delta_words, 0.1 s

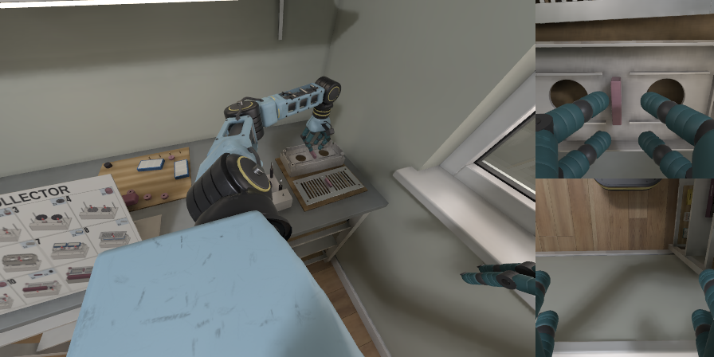R 347 303 8, 0 100 0, -30 0 95, 112, tips 19 -66 131, 19 66 131, -19 66 131, -19 -66 131. L 190 469 593, 0 100 -1, -96 0 -28, 24, tips 18 20 131, 19 -20 131, -19 -19 131, -19 20 131. Base. Head 72 49. Camera 578, 0 75 66, 100 0 0

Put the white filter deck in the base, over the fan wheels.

R near 1 L right 8 down 16 away 5 tipaway 1 ccw 1 close 1t500500500i500501499m500500500r500500500 B500500500
